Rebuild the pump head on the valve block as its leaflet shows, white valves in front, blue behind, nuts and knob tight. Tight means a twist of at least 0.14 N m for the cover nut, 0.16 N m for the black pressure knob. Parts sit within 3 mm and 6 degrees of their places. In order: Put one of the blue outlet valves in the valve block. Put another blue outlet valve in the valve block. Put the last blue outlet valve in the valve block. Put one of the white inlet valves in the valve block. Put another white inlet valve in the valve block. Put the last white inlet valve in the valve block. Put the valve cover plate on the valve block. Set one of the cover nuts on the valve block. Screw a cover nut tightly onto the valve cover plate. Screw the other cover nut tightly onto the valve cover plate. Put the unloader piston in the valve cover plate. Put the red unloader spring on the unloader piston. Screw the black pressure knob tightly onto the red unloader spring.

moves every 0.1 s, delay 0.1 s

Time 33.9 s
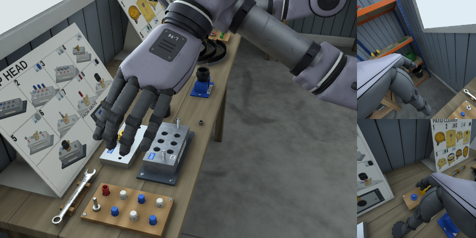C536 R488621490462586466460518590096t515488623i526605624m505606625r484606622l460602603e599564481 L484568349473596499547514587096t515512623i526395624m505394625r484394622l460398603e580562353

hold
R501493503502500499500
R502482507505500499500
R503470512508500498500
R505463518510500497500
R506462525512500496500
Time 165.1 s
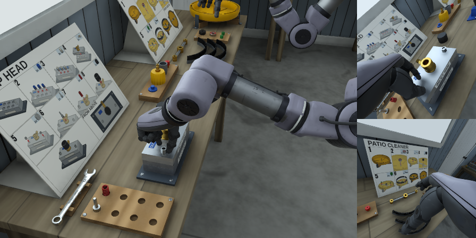C536 R529598563469594490460497591096t515488623i526605624m505606625r484606622l460602603e611613542 L488632407498600500575501433015t518477625i522437626m505456574r489460566l473462559e585599387

L494498484t495492499
L510499478t498491498
L519501486t500498500
L517501502t501501500
L516500510
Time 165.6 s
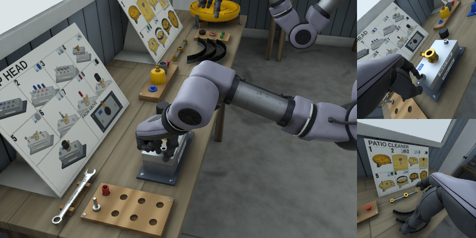C536 R528598563469594489460497591096t515488623i526605624m505606625r484606622l460602603e611613542 L491631401498600499574501433007t514469624i522436626m505456574r489460566l473462559e587595381

L518501511
L507502516i499507499
L489501521i499507498
L480499514i500502499
L483499498i500499500
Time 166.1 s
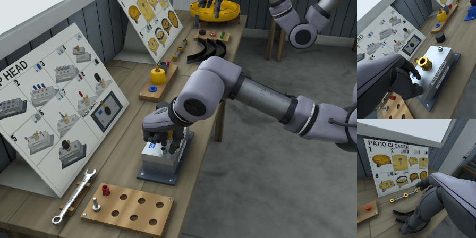C536 R528598563469594490460496592096t515488623i526605624m505606625r484606622l460602603e611613542 L491631410498600500574502433009t516472625i522438625m505456574r489460566l473462559e587599385

L484500489
L482499489
L493498483t494493499
L511499479t498492499
L520501486t500498500
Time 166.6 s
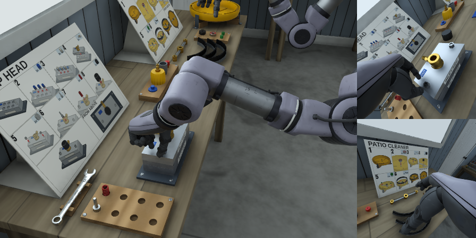C536 R528598563468594490460496591096t515488623i526605624m505606625r484606622l460602603e611613542 L486631403498600500574502433009t514470624i522437625m505456574r489460566l473462559e583597387

L517501502
L515500510
L518502512t501501500
L507502516i500507499
L489501521i499508499
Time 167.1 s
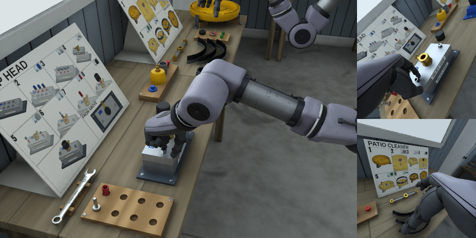C536 R529598563469594490460497591096t515488623i526605624m505606625r484606622l460602603e611613542 L495631405498600499575501433009t515470624i522436626m505456574r489460566l473462559e592596379

L480499514i500502500
L483499499i500499500
L484499490
L482499489t495496499
L494498484t495492498
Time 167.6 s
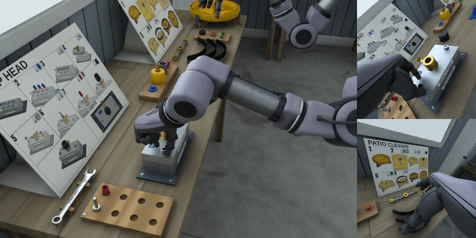C536 R528598563469594490460497591096t515488623i526605624m505606625r484606622l460602603e611613542 L486631406498600500575501433015t516476625i522437626m505456574r489460566l473462559e583598388

L510499478t498491498
L519501486t500498500
L517501502
L516500510t501502501
L518501512t501501500
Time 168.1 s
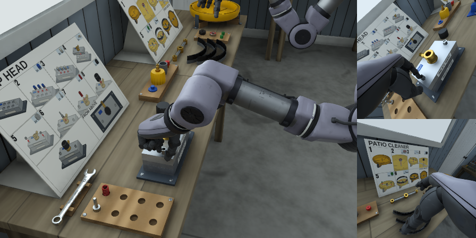C536 R528598563468594490460497591096t515488623i526605624m505606625r484606622l460602603e611613542 L491631402497600499575502433010t514469624i522432627m505456574r489460566l473462559e589595380

L507502516i500507498
L489501521i499508498
L481499513i500502500
L483499499i500499500
L484500490
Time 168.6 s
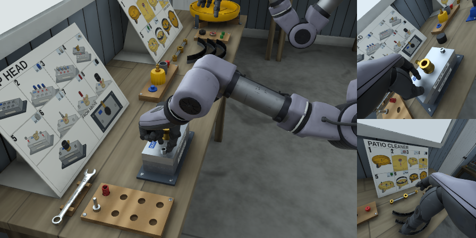C536 R528598564469594490460496591096t515488623i526605624m505606625r484606622l460602603e611613542 L490631409498600500574502433010t518473625i522438625m505456574r489460566l473462559e588599385

L482499489t495496499i500499500
L493498483t495492499
L510499478t497491499
L520501486t500498500
L517501502t501501500
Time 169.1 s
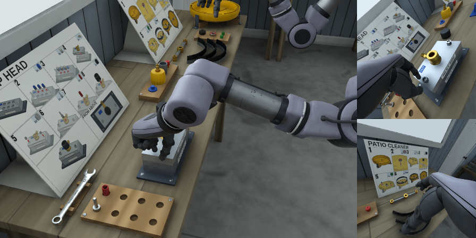C536 R528598563469594490460497591096t515488623i526605624m505606625r484606622l460602603e611613542 L489631401498600499574501433007t514469624i522437625m505456574r489460566l473462559e585596383

L515500510
L519501510
L517502504i499507499
Li499508499
Li500502500
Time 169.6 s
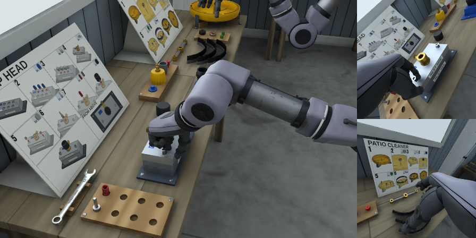C536 R528598563469594490460497591096t515488623i526605624m505606625r484606622l460602603e611613542 L497631404498600499574501433008t515470624i522437626m505456574r489460566l473462559e593595376

L499500501
Li500499500
Li500499500
L494500507t500503500i500496500
L484500521
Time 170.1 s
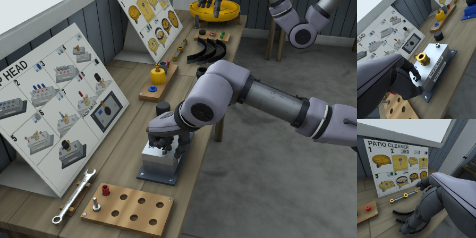C536 R528598563469594490460497591096t515488623i526605624m505606625r484606622l460602603e611613542 L495631404498600500574501433009t515471624i522437626m505456574r489460566l473462559e593595377

L479500522t500503500
L482499506
L485499491
L482499489
L488499485t494496499
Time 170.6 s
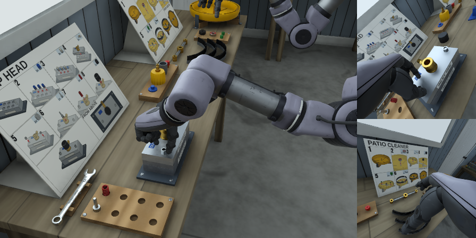C536 R529598563469594490460497591096t515488623i526605624m505606625r484606622l460602603e611613542 L488631408499600500575501433019t520479625i522434626m505456574r489460566l473462559e585599387

L506499476t495491499
L521500477t499495499
L521501492t501499500
L516500507
L517501511
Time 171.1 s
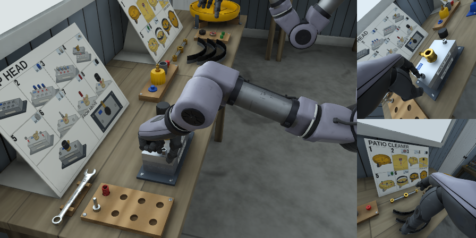C536 R528598563469594490460497591096t515488623i526605624m505606625r484606622l460602603e611613542 L491631400497600499575501434013t514472624i522432626m505456574r489460566l473462559e589595379

L513502517t500501500
L495502524t500501500i499508498
L479499523
L479499508i500501500
L484500492i500499500
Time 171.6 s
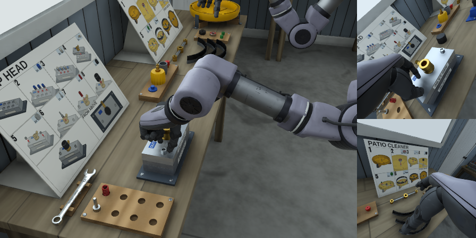C536 R528598563468594490460496592096t515488623i526605624m505606625r484606622l460602603e611613542 L490631410498600500574502433015t516476625i522435625m505456574r489460566l473462559e588599385

L483500490i500499501
L482491495t496493499
L490480499t498493499
L501474498
L507473497t501500500
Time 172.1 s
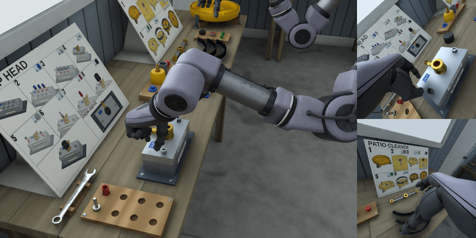C536 R528598563469594490460496592096t515488623i526605624m505606625r484606622l460602603e611613542 L484626407498600500574502433012t514473624i522434626m505456574r489460566l473462559e580597389

L507481498
L504491499
Lt500501500
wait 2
Lt500501500i500498500
Lt500509502i501488502
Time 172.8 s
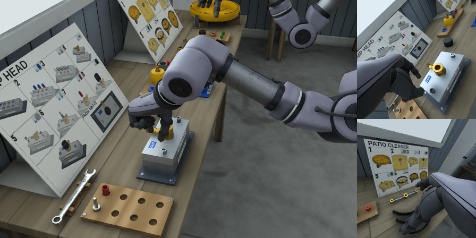C536 R528598563469594490460497591096t515488623i526605624m505606625r484606622l460602603e611613542 L486620406498600500574501433014t515474624i522434626m505456574r489460566l473462559e581594385

Lt499523502i502475502
Lt500532500i503469499
Lt500529497i502475496
hold
hold
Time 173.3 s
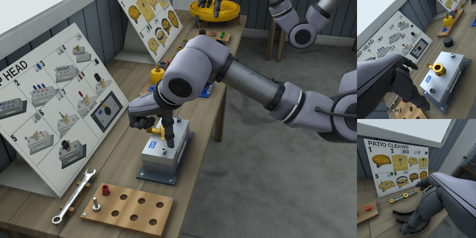C536 R528598563469594490460497591096t515488623i526605624m505606625r484606622l460602603e611613542 L486620406498600500574501433065t515508624i526399625m505456574r489460566l473462559e581594385

hold
Li500499500
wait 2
L502502500500495500500t500493501i499507501
L503504499500490500500t500490501i499511501
L505505499500488500500t500488501i499512501
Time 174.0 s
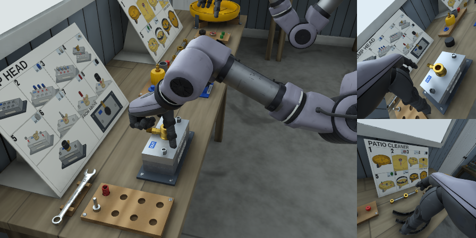C536 R528598563469594490460497591096t515488623i526605624m505606625r484606622l460602603e611613542 L486620406498600500578502437065t515508624i525400625m505456574r489460566l473462559e582595384

L505505499500487500500t500489498i499510498
L505505498500487499500t500489493i499510493
L504506499501487499500t500489488i499510488
L503506499501487500500t501490486i500509486
L504506499500486500500t500490491i499509491
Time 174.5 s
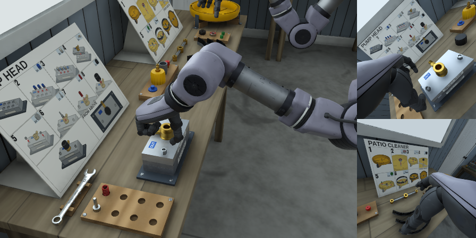C536 R528598563469594490460497591096t515488623i526605624m505606625r484606622l460602603e611613542 L489623405499600500590501457036t515489615i524419616m505456574r489460566l473462559e587598383

L504506499500486500500t500490495i499509496
L503507499500487500500t500490499i499510500
L502507499500487499500t501498499i500504499
L502506500500487499500t500501500i500501500
L501507500500487500500t500499500i500502500
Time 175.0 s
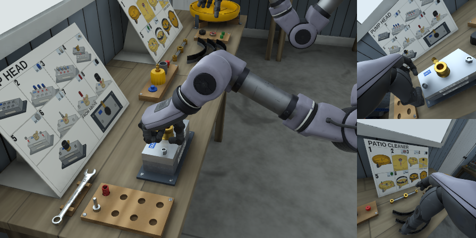C536 R528598563469594490460497591096t515488623i526605624m505606625r484606622l460602603e611613542 L490626405499600500598501480018t516477608i523431609m505456574r489460566l473462559e591602386

L501507500500487500500
L500507500500487499500t500496500
L500507500499488500500t500497499i500504499m500500499r500500499l500500499
L500507500499491500500t499500500i500501500m500500501r500501500l500501500
L501507500t500501500i500501500m500500501l500501500
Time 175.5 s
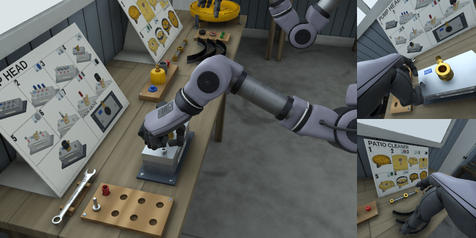C536 R528598563469594490460497591096t515488623i526605624m505606625r484606622l460602603e611613542 L491630405500600500600500503013t516474608i523435609m505456574r489460566l473462559e592607393

L499504500500499500500t500500501i500498500l500500501
Lt500499500i500499500
L500500500
Lr500499500
L501501500500499500500t500498500i500501500
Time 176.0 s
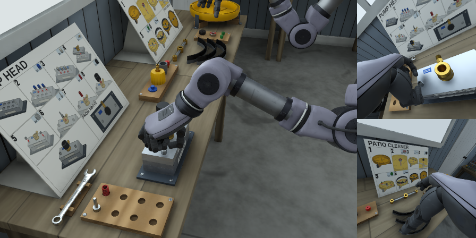C536 R528598563469594490460497591096t515488623i526605624m505606625r484606622l460602603e611613542 L491631405500600500600500505014t515474608i523434609m505456575r489460566l473463560e592608395

L501505500500495499500t500495500i499505500
L501510500500491499500
L501511500500493500500i499505500
L501509500t500498500i499505500
L500505500i499505500
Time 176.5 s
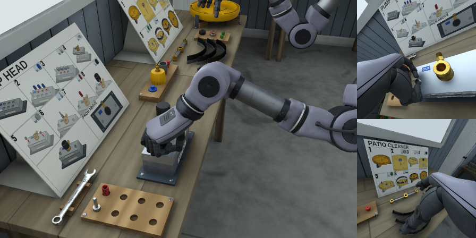C536 R528598563469594490460497591096t515488623i526605624m505606625r484606622l460602603e611613542 L491635405500600500599500514006t515469608i522439609m505456575r489460566l473463560e593610398

Lt500498500i499505500
L500500500t500497500i500499500
Lt500500499i500501499
Lt501492496i499509495m500500498r500500498l500500498
L500500500500501500500t503484491i499518488m500500497r500500497
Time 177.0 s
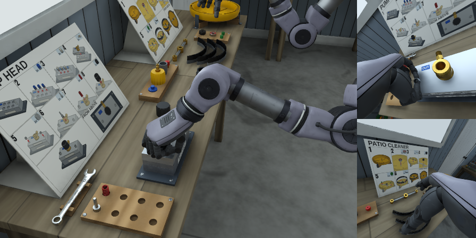C536 R528598563469594490460497591096t515488623i526605624m505606625r484606622l460602603e611613542 L491636405500600500599500514003t515467608i522442610m505456575r489460566l473463560e593611398

L500500500500509500500t503478488i498522484m500500497r500500497l500500497
L500500500500517500500t503480489i498520485m500500497r500500497
L500500500500521500500t503483491i499518488m500500497r500500497l500500498
L500500501500521500500t503481490i498520486m500500497r500500497l500500498
L500500501500521500500t503479488i498522484m500500497r500500497l500500498
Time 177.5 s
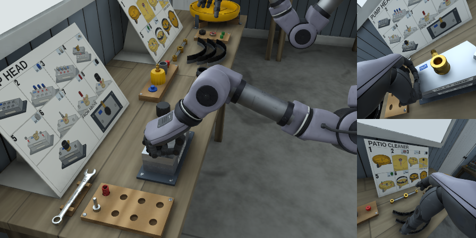C536 R528598563469594490460497591096t515488623i526605624m505606625r484606622l460602603e611613542 L491636405500600500600500491001t516465608i522443610m505456570r489459561l473462556e593608393

L500500501500522500500t503478487m500500497r500499497l500500498
L500500501501523500500i498522483m500500497l500499498
L500500501501522500500m500500497r500499498l500499498
L500501501500522500500m500500497r500499498l500499498
L500501501500523499500
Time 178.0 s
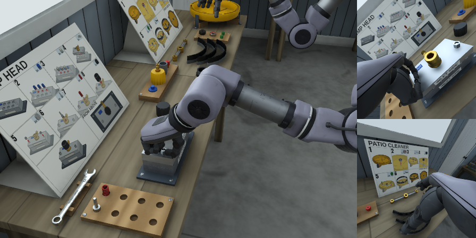C536 R528598563469594490460497591096t515488623i526605624m505606625r484606622l460602603e611613542 L490636405500600500589500454002t517466608i522443610m505456565r488458557l473462553e591602386

L501501501500522499500
L501501501500521500500i498523482m500499499r500499499l500499499
L500500500500513500500
hold
L500501499500501499500
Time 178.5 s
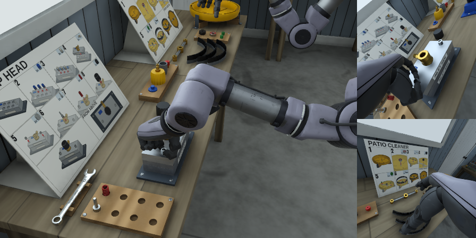C536 R528598563469594490460497591096t515488623i526605624m505606625r484606622l460602603e611613542 L490636406500600500570500429002t517466608i522443610m505455563r488457555l472460551e586598385

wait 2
L500500499t501482490i499518487
Lt500494497i499507496
Lt500501500i500500501
Li500499500
Lt500501500i500499500
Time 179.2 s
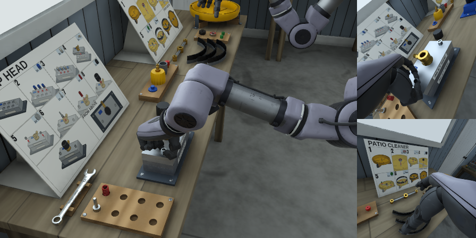C536 R528598563469594490460497591096t515488623i526605624m505606625r484606622l460602603e611613542 L490635405500600500570500429004t517468608i522442611m505455563r488457555l472460551e586598385

L500500500t500501500i500499499
Lt500503500i500497500
L500499500500497500500t500507500i501492499m500501503r500501503l500501502
L500498500500483500500t499506500i501492499m500501507r500503506l500501504
L501498500500468500500t499503500i500495499m500502507r500502507l501502505
L502497500500460500500i500499500m500500506r500502506l500501505
L501496500500458501500m500500505r500500505l500501504
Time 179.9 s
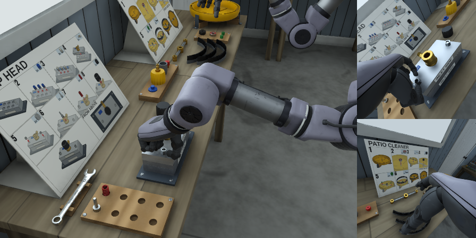C536 R528598563469594490460497591096t515488623i526605624m505606625r484606622l460602603e611613542 L491635405501600500588499453014t516474608i523433609m505457570r489459562l473462556e591602386

L501495500500457501500i500501500r500500503
L501495500499459500500
L501497500499474500500l500500501
hold
hold
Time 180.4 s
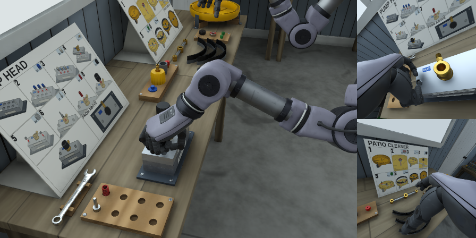C536 R528598563469594490460496591096t515488623i526605624m505606625r484606622l460602603e611613542 L491633405500600501599500512014t516474608i523433610m505457574r489460566l473463559e592609397

hold
L499503501t500499500i500502500
L499505501t500495500i500505500
L499507500
L500507500i500505500
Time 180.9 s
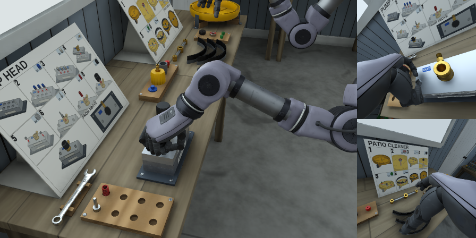C536 R528598563469594490460497591096t515488623i526605624m505606625r484606622l460602603e611613542 L491634405500600500599500513011t516473608i522436610m505457574r489460566l473463560e592610398

L500505500i500505500
L500502500t500498500i500505500
Lt500498500i500505500
Lt500497500i500505500
Lt500497498i500504497
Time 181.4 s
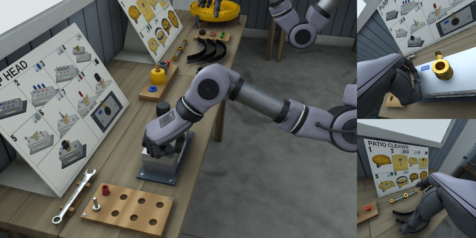C536 R528598563469594490460497591096t515488623i526605624m505606625r484606622l460602603e611613542 L491636405500600500599500512003t516468609i522443610m505457574r489460566l473463560e593611398

L500500500500502500500t501487493i499512491m500500498r500500498l500500498
L500500500500510500500t503479488i499519485m500500497r500500497
L500500499500518500500t504478487i499521484m500500497l500500497
L500499499500522500500t504477487i498522484m500500497r500500497
L500499499500523500500m500500497r500500497l500500498
L500500500500524500500m500500497l500500498
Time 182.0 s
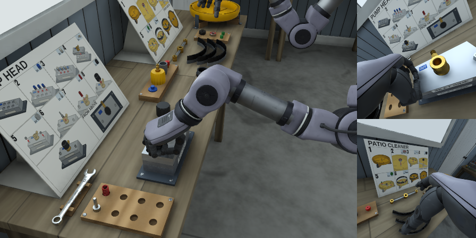C536 R528598563469594490460497591096t515488623i526605624m505606625r484606622l460602603e611613542 L491636405500600500600500491001t516466608i522444609m505457570r489460562l473463557e593608393

L500500500500522500500t503477487i498522483m500500497r500499497l500500498
L500500500500514500500
Lm500500497r500499497l500499498
hold
hold
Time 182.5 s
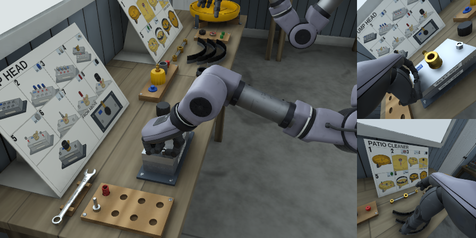C536 R528598563469594490460497591096t515488623i526605624m505606625r484606622l460602603e611613542 L490636405499600499593500463001t516466608i522444610m505457565r488458557l473462553e592603387

L500500500500507499500m500499498r500499499l500499498
L500500500500514499500
L499500500500516500500
L500500500500515500500
L500500500500510500500m500499500l500499500
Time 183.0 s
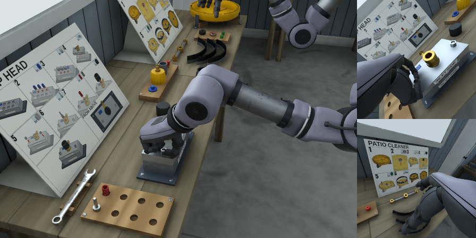C536 R528598563469594490460497591096t515488623i526605624m505606625r484606622l460602603e611613542 L490636405500600499586500449001t517466608i522444610m505456563r488457556l472461551e590601386

hold
hold
L500500500500506499500
L500500500500512499500
L499500500500515500500
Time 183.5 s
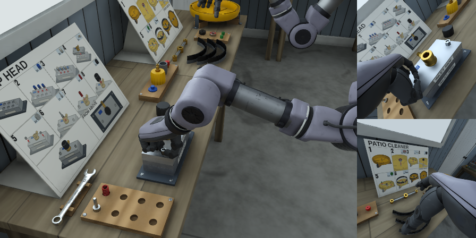C536 R528598563469594490460497591096t515488623i526605624m505606625r484606622l460602603e611613542 L490636405500600499580500440002t517466608i522444610m505455563r488457556l472460551e588600385

L500500500500513500500
L500500500500508500500
L500500500500504500500
hold
hold
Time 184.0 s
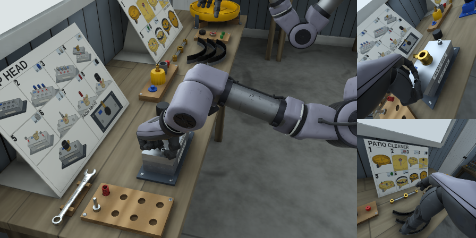C536 R528598563469594490460497591096t515488623i526605624m505606625r484606622l460602603e611613542 L490636406500600500569500427002t517466608i522444610m505455563r488457556l472460551e585598386

Lt501482490i499518487
L500499500t500494497i499507496
Lt500501500i500500501
Li500499500
Lt500501500
Li500499499
Lt500503499i500497499
L500497499t499507500i501492499m500501503r500501503l500501502
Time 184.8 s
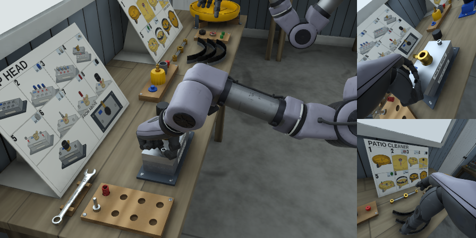C536 R528598563469594490460497591096t515488623i526605624m505606625r484606622l460602603e611613542 L490635405500600499568500427005t518468609i522442611m505455563r488457556l472460551e585598386

L499484499i501492500m500500506r500502506l500501504
L496472497500500501500t498503500i500495500m500500506r500502506l500501504
L483474485498499506500t499499500i500499500m500500506r500501505l500501505
L469482472495497512500m500501505r500500504l500501504
L460495465493496516500m500501504r500500503l500501503
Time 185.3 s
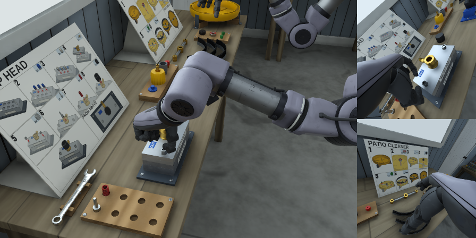C536 R528598563469594490460497591096t515488623i526605624m505606625r484606622l460602603e611613542 L487627403496600498569501427015t516474608i523434610m505455570r489460563l473462556e583595383

L457503463493496518500
L457508462493496519500l500500501
L456509462492496520500m500500501
L457512463491496520500
L461517466492496518500
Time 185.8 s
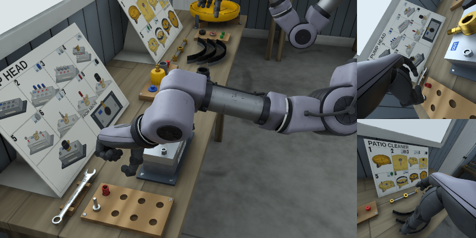C536 R528598563469594490460497592096t515488623i526605624m505606625r484606622l460602603e611613542 L462628381464592484571516431013t516473608i523434610m505456574r489460566l473462559e572590390

L475523478495497511500
L488526490
L497518498499500502500
hold
hold
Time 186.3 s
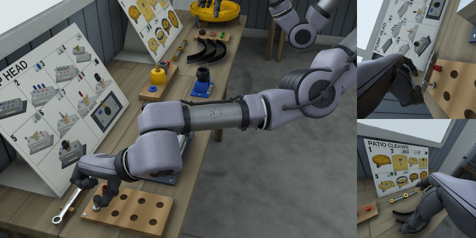C536 R528598563469594490460497591096t515488623i526605624m505606625r484606622l460602603e611613542 L452637373452585478570522432013t516473608i523434610m505456574r489460566l473462559e565586395

hold
L500508501500499500500t500499500i500502500
L501515501t500496500i500505500
L501515501
L500508500t500496500i500505500
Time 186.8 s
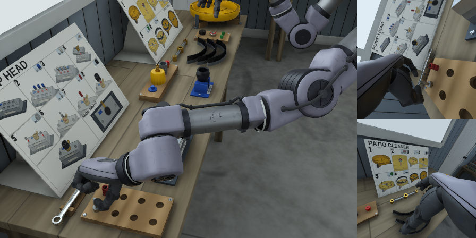C536 R528598563469594490460497591096t515488623i526605624m505606625r484606622l460602603e611613542 L453640373452585478571522433011t516472608i522436610m505456574r489460566l473462559e564586396

L500503500i500505500
L500502500t500498500i500505500
Lt499498500i499505500
Lt499497500i499505500
Lt500496500i500505500
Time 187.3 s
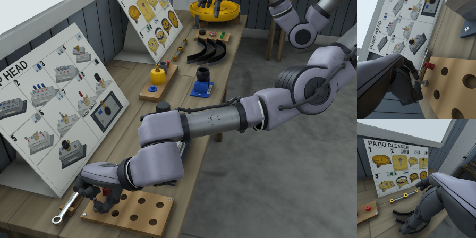C536 R528598563469594490460497591096t515488623i526605624m505606625r484606622l460602603e611613542 L453643373452585478571522433002t516467609i522444610m505456574r489460566l473462559e563585397

L500498500t500496500i499505500
L500491500t501498499i500503498
L500482499t501494496i499506495m500500497r500500498l500500498
L501470499t502490494i500509493r500500497
L501460501m500500497l500500497
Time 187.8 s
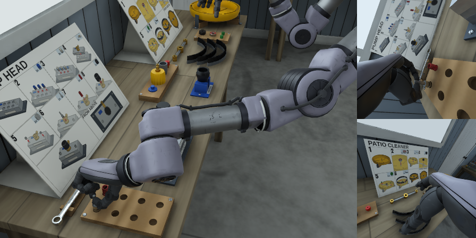C536 R528598563469594490460497591096t515488623i526605624m505606625r484606622l460602603e611613542 L453638373452585477571522433000t515465608i521448609m505456573r489460565l473462558e566587394

L505454507t502490496i499509495m500500497r500500497
L510456513m500500497r500500497l500500498
L519466524m500500497l500500498
L526479533i499509494m500500497r500499497l500500498
L531491539
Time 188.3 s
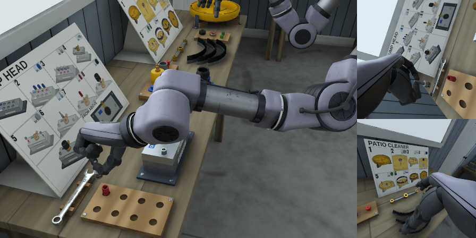C536 R528598563469594490460497591096t515488623i526605624m505606625r484606622l460602603e611613542 L457618379452585477571522433000t514464608i521448609m505456569r489460560l473462555e575591387

L532497542m500500497r500499497l500499498
L532501542
L531502541m500500497r500499498l500499498
L531501540
L532501541
